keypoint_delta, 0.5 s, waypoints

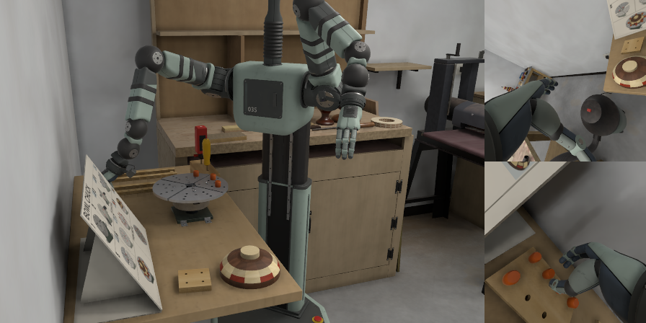R -445 586 1316, 0 100 1, -95 0 -31, 33, tips 13 17 104, 20 62 105, 6 62 105, -8 34 55. L 258 335 1089, 1 100 0, 28 0 96, 81, tips 13 31 88, 18 -110 90, 4 -111 90, -11 -111 88. Base. Camera 654, 0 32 95, 100 -1 0

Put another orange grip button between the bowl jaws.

R499534500506499499499500495t500499500i501501500m500500500r500500500 L501500500t500500500i500500500m500501500r500500500 B500500500
